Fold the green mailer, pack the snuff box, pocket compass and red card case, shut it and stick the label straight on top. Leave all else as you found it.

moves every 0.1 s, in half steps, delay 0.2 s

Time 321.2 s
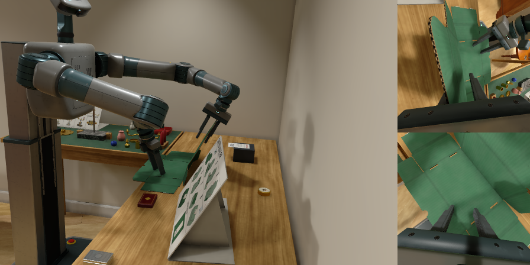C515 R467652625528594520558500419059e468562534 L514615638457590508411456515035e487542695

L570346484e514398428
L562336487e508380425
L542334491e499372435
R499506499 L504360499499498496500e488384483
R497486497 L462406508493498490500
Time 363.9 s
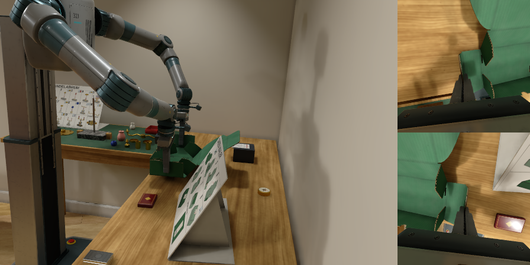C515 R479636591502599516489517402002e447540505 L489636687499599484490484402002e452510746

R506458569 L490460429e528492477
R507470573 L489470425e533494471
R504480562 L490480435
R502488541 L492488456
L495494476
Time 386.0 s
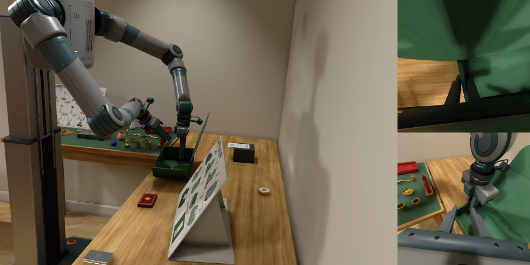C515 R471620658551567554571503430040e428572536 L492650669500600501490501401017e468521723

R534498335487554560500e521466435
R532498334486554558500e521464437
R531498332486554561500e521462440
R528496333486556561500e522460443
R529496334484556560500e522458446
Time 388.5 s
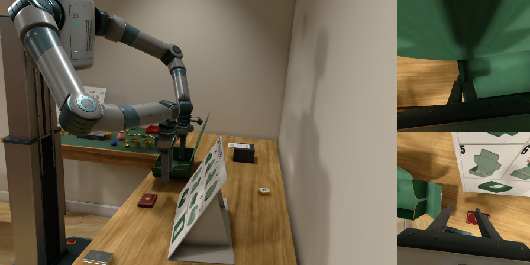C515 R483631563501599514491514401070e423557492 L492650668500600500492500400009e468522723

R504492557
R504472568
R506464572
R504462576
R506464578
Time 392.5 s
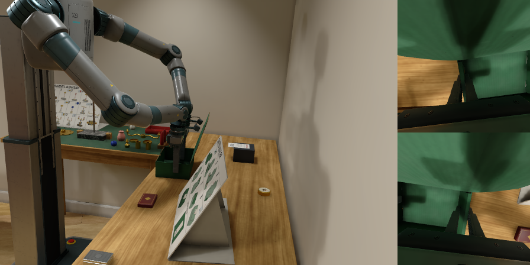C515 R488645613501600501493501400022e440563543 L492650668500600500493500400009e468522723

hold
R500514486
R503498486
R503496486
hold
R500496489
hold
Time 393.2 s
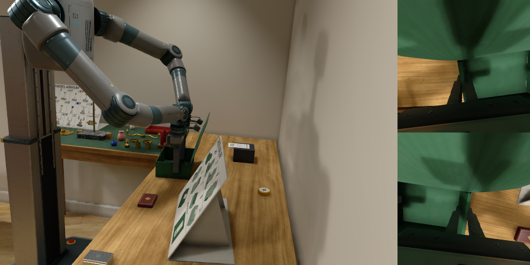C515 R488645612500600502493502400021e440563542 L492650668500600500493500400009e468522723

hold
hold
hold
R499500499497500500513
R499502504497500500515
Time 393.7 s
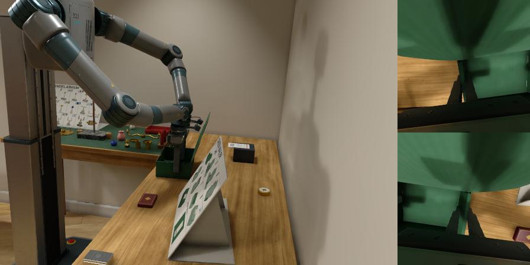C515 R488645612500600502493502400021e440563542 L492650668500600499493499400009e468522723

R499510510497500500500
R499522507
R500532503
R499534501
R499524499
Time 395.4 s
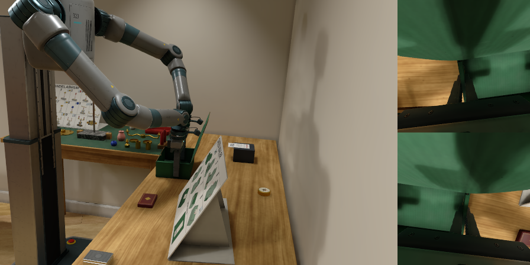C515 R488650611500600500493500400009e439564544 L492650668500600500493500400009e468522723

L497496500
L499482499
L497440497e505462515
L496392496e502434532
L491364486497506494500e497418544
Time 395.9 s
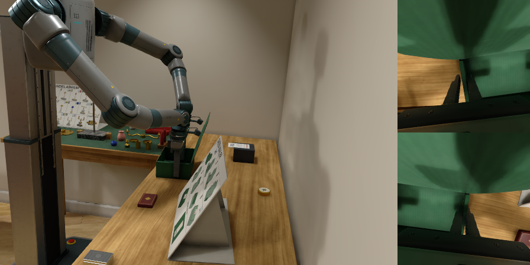C515 R489650610500600500493500400009e439564543 L492649668500600500493500400021e467522724

L482366472494514489500
L471400447485530475500
L460438423478544462500
L451466403472554454500
L447478391468558450500
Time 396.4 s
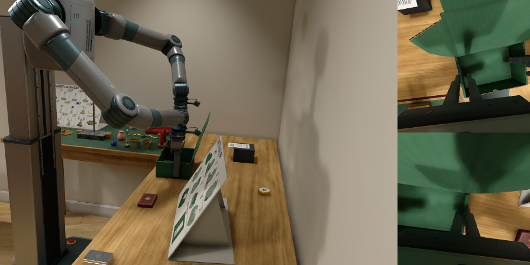C515 R489650610500600500493500400009e439564544 L489626662511599493480495402021e464509734

L443482387466560448500
L441482385465560447500e451568522
L438480385465560447500
L437480384465562447500
L438484385465562447500
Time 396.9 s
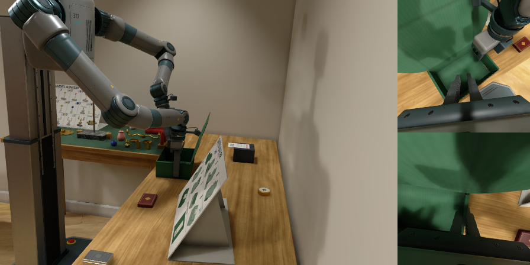C515 R489650610500600500493500400009e439564544 L479623641535586463440490421021e455521738

L448492386466558448479e452580495
L477522383477544461500
L505546383
L515546409493512490500
L512530445
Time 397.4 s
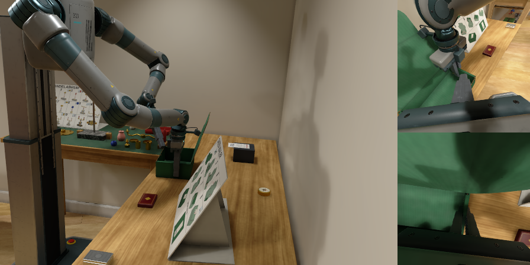C515 R488650610500600500493500400009e439564544 L471623620540566436416499446000e449534738

R497498497
hold
hold
hold
R499498499500500500507 L499510496501500499500
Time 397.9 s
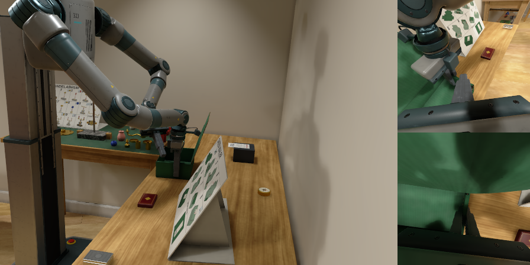C515 R488650610500600500493500400009e439564544 L473628611539563433414499449000e451542729

L498522493
L498528493
L499528496
L499526499e498514490
L496526499
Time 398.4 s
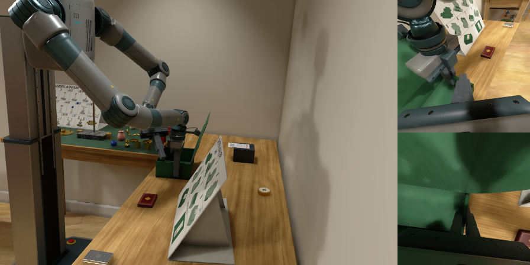C515 R488650610500600500493500400009e439564544 L473631611540563434414500449000e450544728

L497530500
L497534500
L497536500
R497496500499500499507
hold
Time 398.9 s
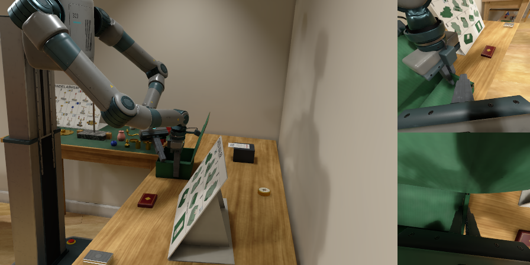C515 R488650610500600500493500400009e439564544 L473633611540561432414500449000e449546728

hold
hold
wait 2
R497496500499500499510
R497496500499500499507
hold
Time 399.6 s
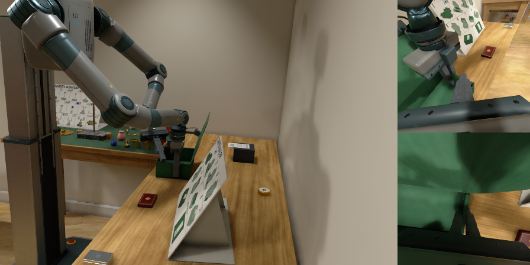C515 R488650610500600500493500400009e439564543 L473633610541561432414500449000e448547728

hold
R501500499
hold
L494530506
L494516503
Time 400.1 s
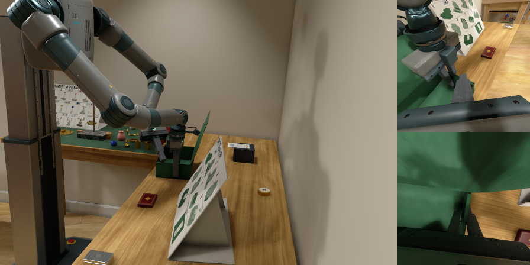C515 R488650610501600500493500400017e439564544 L474633610541560431414500449000e448547728

L494498503
L496478501
L496464499e528466499
L497462497
L494474500
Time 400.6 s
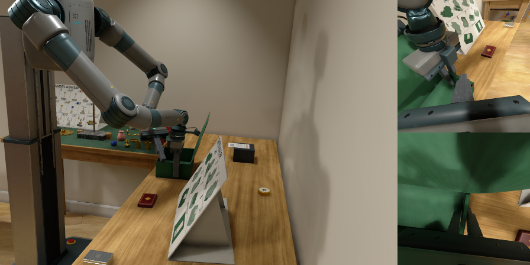C515 R489650610501600500493500400016e439564544 L473633611540562433414500449000e449546728

hold
hold
hold
hold
R499498499500500500510 L481472531
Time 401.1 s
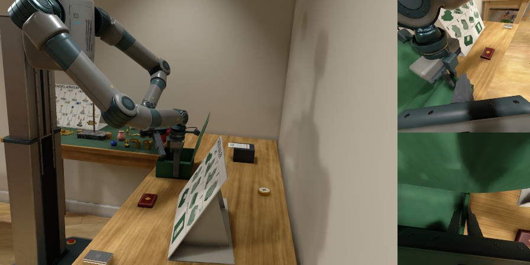C515 R488650610501600500493500400016e439564543 L473628611540563434414500449000e452542728

R497492500 L466446567501498501540
R497466500 L468440594504490513540
R497434500 L482452599508478524540e487420568
R497410497 L503472595512466537539
R499400496e528470474 L517488592516458546500
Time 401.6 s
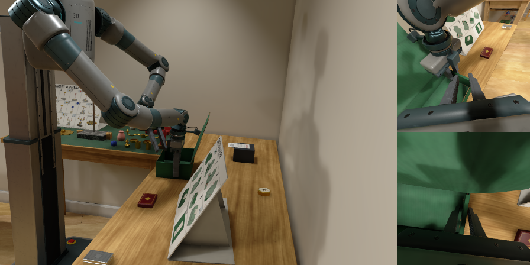C515 R488649610500600500493500400026e439564543 L470622619540565435415499447041e448536736

R499398496 L526496589518452553500
R500400497 L530500590521450556500
R497428497 L529502591521450556500
L530500593521450556500e541414495
R496484499 L527500593521448556500e542414491
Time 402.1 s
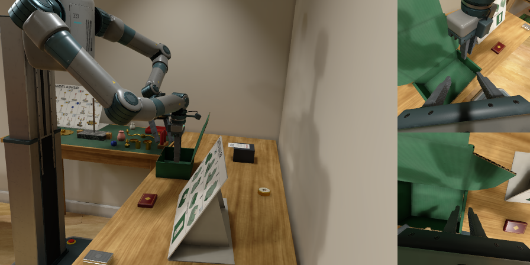C515 R489630610501600500493500400026e443559538 L473619638533581452435482426080e451521743

L529498591521448556500e535426489
L530498590521448556500e527444490
L526496583519452555500
L517494558514464541500
L509494531
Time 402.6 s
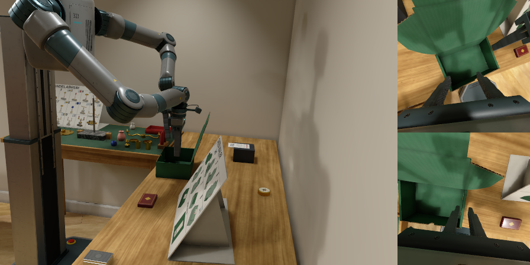C515 R489625610500600500493500400026e445557537 L479620657512595473473476407080e457506743

hold
hold
hold
hold
R482500444501502501540 L490502444500522494518
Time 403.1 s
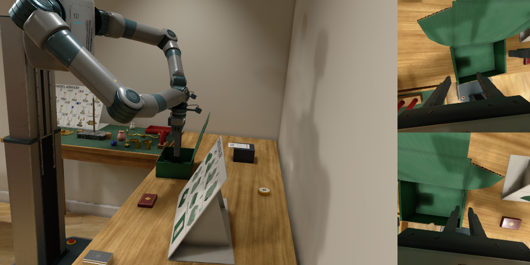C515 R489625610500600500493500400026e445558537 L481619664499598479492479403080e458502742

R467502387501502501540 L484506390498542490500
R454504340500504500540e452508351 L476510343500560486500e588534385
R448504323500504500524e440500340 L473512324498566484500e594534365
R448502320e433490341 L471512322498568484500e590532351
R446502323e425484347 L471512325498568484500e580532344
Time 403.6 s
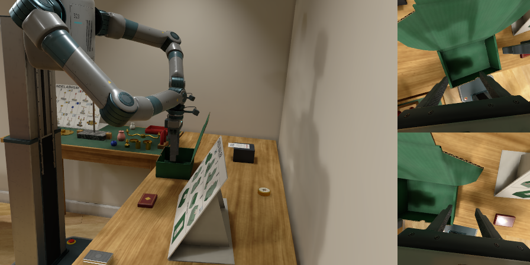C515 R485625598500600500492500400070e440559524 L480620652499598479475479406098e466505733

R446502326499502501500e419476350 L470512327497568483500e572530336
R447502324499504501500e414468356 L470512327497568483500e563526328
R447504321e408462362 L471512325497568483500e552520322
R446504320501504501500e403454368 L473512324497570483500e540516317
R447504321e400446376 L473512324497570483500e529510314
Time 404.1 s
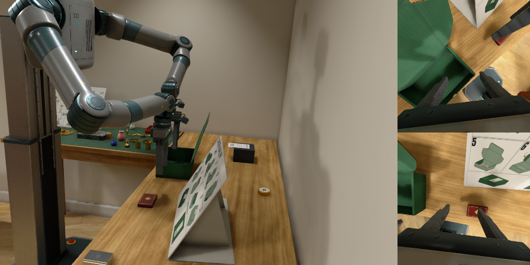C515 R474626559501600500490500401086e421555487 L474623613499598478429484431098e484512695

R447502321500504500500e400440385 L473512324495568485500e516506313
R447502324 L471512325495568485500
R447502324499504501500 L471512325495568485500
R447502324 L471512328497568483500
R447502324 L473510335497564483500e468500331
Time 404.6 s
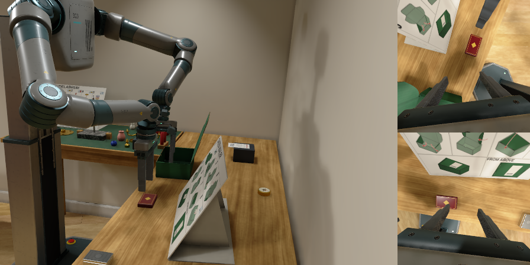C515 R465628526500600500488501401086e405545468 L470626581499597477406491468098e488513665

R448502323500504500500 L479506380497548489500
R448500323
R447500324
R450498327499504499500
R447500327
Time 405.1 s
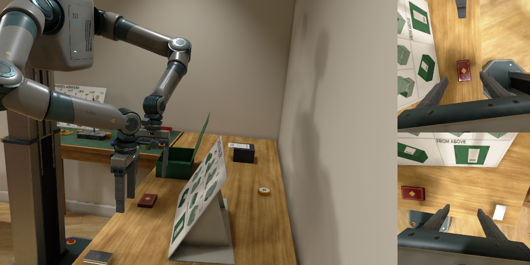C515 R455629490500600501486501401086e385531452 L465628553498597477400499506098e483513636

R450500333
R462500378
R479498430
hold
hold
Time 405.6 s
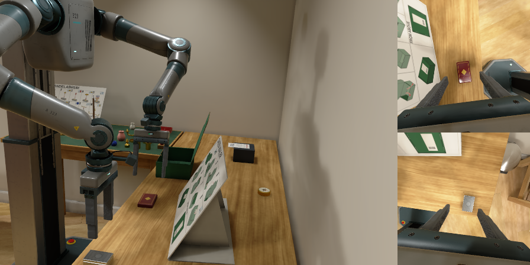C515 R445629457500600501484501401086e372519446 L465628552498597476400500508098e483513636

hold
R499498501499502501500
hold
R499498501
hold
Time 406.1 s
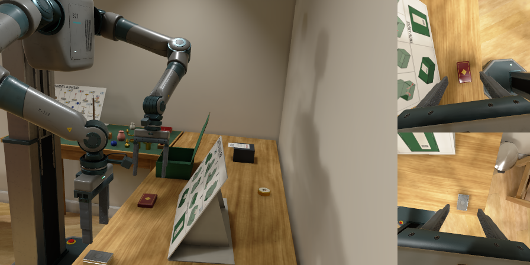C515 R444629454500600500484500401086e372518446 L465628552498597476400500508098e483513636

hold
hold
R499496504
R499494507 L497498506
L499498507
hold
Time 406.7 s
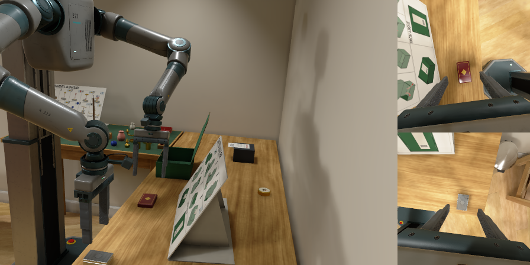C515 R444629454500600500483500401086e372518446 L465628552498597476400500508098e483513636

hold
hold
L499502501
L499528501
L499558501e480560498
L499582501e470588502
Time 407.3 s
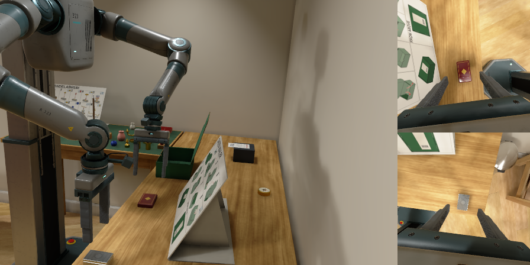C515 R444629454500600500483500401086e372518446 L465628553498597476400500507098e484513636

L499590501e466592501
L500586503
L500574503
L499560501e472558498
L497546503e473556505
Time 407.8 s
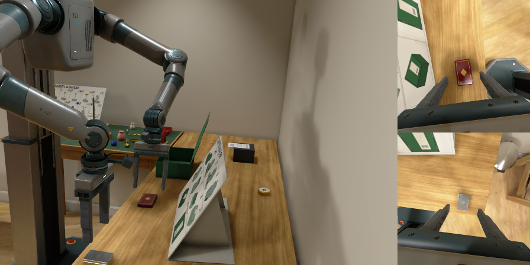C515 R444629454500600500483500401086e372518446 L466643553497597476400499508098e479527637

L497530503e479544507
Le487526504
hold
hold
L499498501
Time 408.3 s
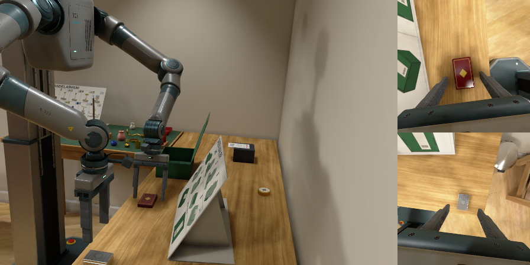C515 R444629454500600500483500401086e372518446 L465652553498597476400499508098e474537637

L499498501501500499460
L499498501501500499460
L499498501500500500460
L500498503499500499460
L500498503499500499490
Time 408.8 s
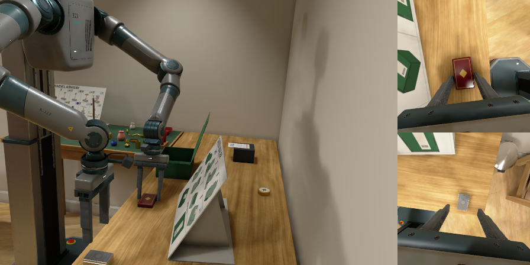C515 R444629454500600500483500401086e372518446 L466653552498597476400500508058e474537637

L497498503500500500490
L497492503500500500490
L499464501
L499430501
L499404501
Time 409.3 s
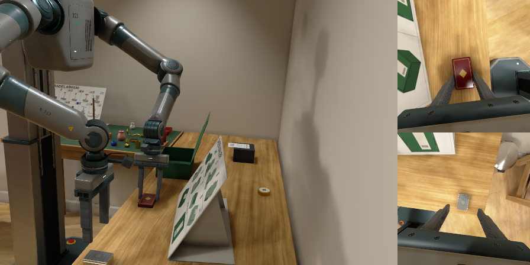C515 R444629454500600500483500401086e372518446 L466652553498597476400500507057e475536638

L497398503
L497422503
Le514468500
hold
hold
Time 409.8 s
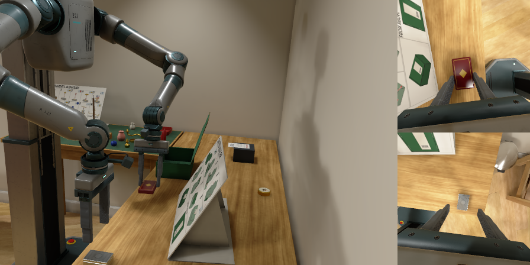C515 R444629454500600500483500401086e372518446 L466637553499597476400501507057e480527641

hold
hold
L508486549500478500500
L520476597500454500500
L530466637500436500500
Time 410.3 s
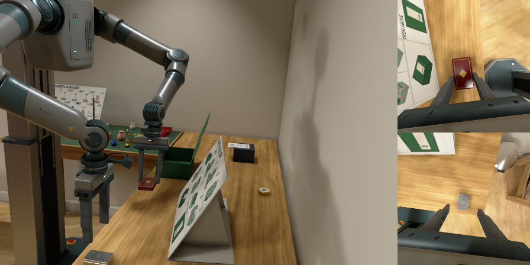C515 R444629454500600500483500401086e372518446 L466635553498597476400500507057e481525640

L531462652497428500500
L531462658499428501500e507498654
L531464658500426500500e499496651
L531468658500428500500e489496647
L531474658500428500500e477500648
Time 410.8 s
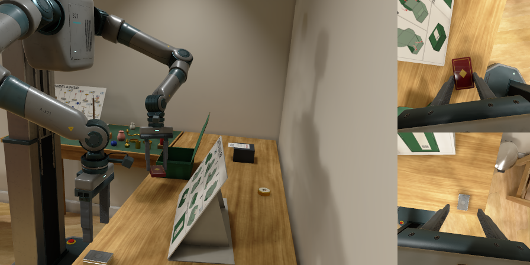C515 R445629455500600500483500401086e372518446 L471629576508597477405500469057e484525666

L531480661500428500500e469500645
L529488664500428500500e459502641
L527494665500428500500e452502637
L524498665501428499500e445502633
L524500665501428499500e442496627
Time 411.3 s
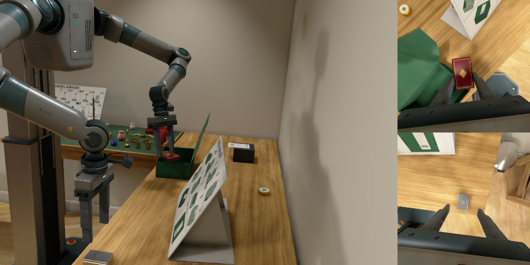C515 R444629454500600500483500401086e372518446 L477625608517597483432500427057e480525696

L523502664501430499500e437494620
L526514658500432500500e436494607
L524530642500438500500e439500589
L522570604500456500500e456522546
L517606560e473546505
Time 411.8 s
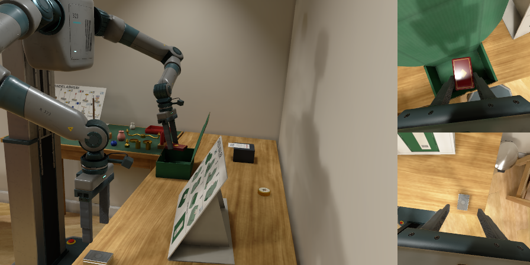C515 R444629454500600500483500401086e372518446 L483625640523597494474500403057e468525721

L513618527e485558478
L509608508e491558469
L503582503e494546472
L500560500
L499534501
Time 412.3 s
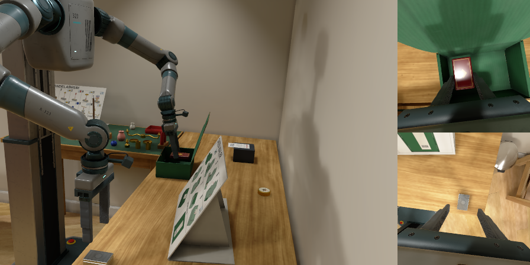C515 R445629454500600500483500401086e372518446 L487643653524597499493500400057e462532725

L499518501500500500510
hold
hold
hold
L499494501
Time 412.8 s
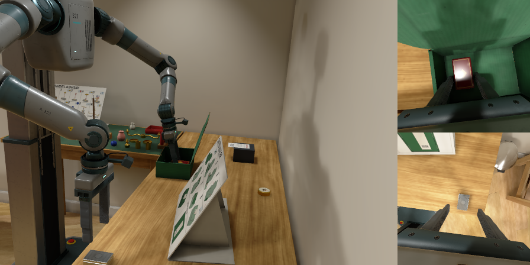C515 R444629454500600500483500401086e372518446 L487651653524597499493500400067e461536722

L497464503
L497432503
L494406503e509450528
Re506496500 L490396504e508444530
L489392503e509442528
